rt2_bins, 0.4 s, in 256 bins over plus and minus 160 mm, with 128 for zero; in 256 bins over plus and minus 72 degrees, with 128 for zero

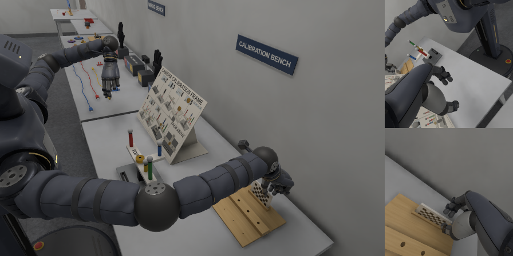R 725 -411 80, 0 0 -100, 100 0 0, 19, tips 15 29 124, 24 64 125, 6 64 125, -10 40 66, -21 39 59. L 386 328 171, 0 0 -100, 35 94 0, 46, tips 15 -16 125, 24 -77 125, 6 -77 125, -10 -41 66, -21 -39 60. Base. Camera 191 -737 683, 44 70 -55, 87 -49 8

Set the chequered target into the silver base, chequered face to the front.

0 128 128 124 128 128 128 234 128 130 128 128 123 128 128 124 128 128 128 128 128 128 128 128 128 128 128 128 128 133 128 128 128 128 128 128 128 128 128 128 128 128 128 128 128 128 128 128
